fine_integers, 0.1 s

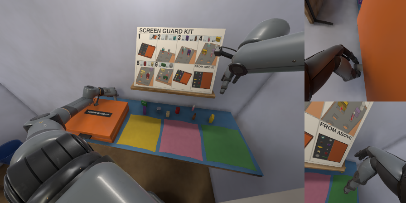R 629 5 377, 0 0 -100, 100 0 0, 96, tips 17 -13 122, 29 106 123, 6 107 125, -18 107 121. L 498 712 80, 51 42 -75, -75 65 -14, 9, tips 16 -27 123, 25 -62 125, 6 -44 65, -13 -42 57. Base. Head 35 42. Camera 119 48 629, 61 43 -67, 57 -82 0
62868,453,37708,22213,22212,1,9600,1685,-1270,12194,2906,10596,12350,560,10699,12461,-1797,10679,12108,49777,71175,8042,-10619,21858,2215,923,1570,-2732,12327,2483,-6172,12476,560,-4438,6478,-1345,-4173,5677,0,0,0,6105,7329

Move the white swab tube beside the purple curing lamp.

62865,463,37699,22212,22212,7,9600,1682,-1266,12195,2905,10593,12351,560,10697,12462,-1797,10676,12109,50882,68069,8112,-9641,22266,1819,0,1729,-3495,12209,2382,-5373,12211,560,-4459,6436,-1334,-4190,5630,2,1,-1,6102,7329
